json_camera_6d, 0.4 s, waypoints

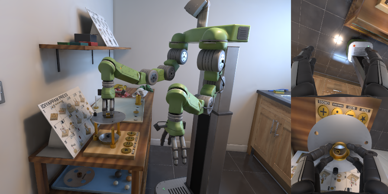R -197 90 960, -3 96 26, 11 27 -96, 34, tips 20 -24 146, 18 25 146, -18 25 146, -18 -25 146. L 116 235 776, -3 96 26, -27 -26 93, 126, tips 18 74 147, 18 -74 147, -18 -74 147, -18 74 147. Base. Camera 1378, 4 -96 -26
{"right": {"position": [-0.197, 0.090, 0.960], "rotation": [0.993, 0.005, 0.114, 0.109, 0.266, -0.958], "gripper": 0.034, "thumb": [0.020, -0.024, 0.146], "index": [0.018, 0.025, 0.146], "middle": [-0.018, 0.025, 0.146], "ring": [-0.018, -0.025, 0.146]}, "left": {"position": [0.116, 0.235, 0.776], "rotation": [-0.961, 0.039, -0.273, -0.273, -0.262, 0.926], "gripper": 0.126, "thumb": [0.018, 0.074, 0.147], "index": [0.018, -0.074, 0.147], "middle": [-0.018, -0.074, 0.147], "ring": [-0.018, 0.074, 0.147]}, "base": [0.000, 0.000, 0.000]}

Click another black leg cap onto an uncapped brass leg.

{"right": {"position": [-0.184, 0.050, 1.103], "rotation": [0.993, 0.011, 0.115, 0.108, 0.265, -0.958], "gripper": 0.019, "thumb": [0.018, 0.006, 0.131], "index": [0.020, -0.019, 0.122], "middle": [-0.016, -0.019, 0.121], "ring": [-0.016, 0.018, 0.122]}, "left": {"position": [0.116, 0.235, 0.776], "rotation": [-0.961, 0.039, -0.273, -0.273, -0.261, 0.926], "gripper": 0.126, "thumb": [0.018, 0.074, 0.147], "index": [0.018, -0.074, 0.147], "middle": [-0.018, -0.074, 0.147], "ring": [-0.018, 0.074, 0.147]}, "base": [0.000, 0.000, -0.001]}
